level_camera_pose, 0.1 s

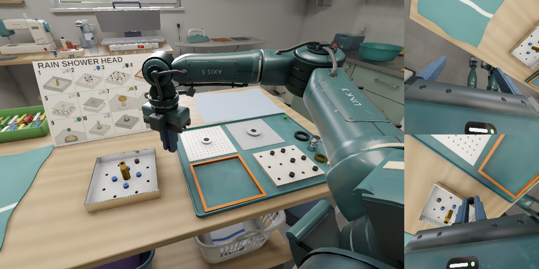R -87 330 403, 0 100 0, 89 0 -46, 13. L -457 189 146, 0 100 0, 82 0 57, 110. Base. Head -35 36. Camera 442, 0 59 81, 100 0 0
R478583351500600500589500454013 L386547286500600500582500557110 B500500500 E500500

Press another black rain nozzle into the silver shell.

R465583352500600501590500456000
